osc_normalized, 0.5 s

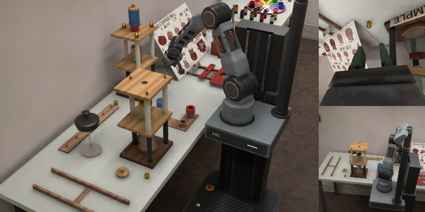R -136 -463 972, -33 -39 -86, 91 -39 -17, 37. Base. Camera 1491 477 2006, -70 -44 -57, -51 86 -3

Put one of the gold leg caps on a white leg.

[-0.258, -0.189, -0.500, 0.100, -0.314, -0.153, 0.22, 0.000, 0.000, 0.000]
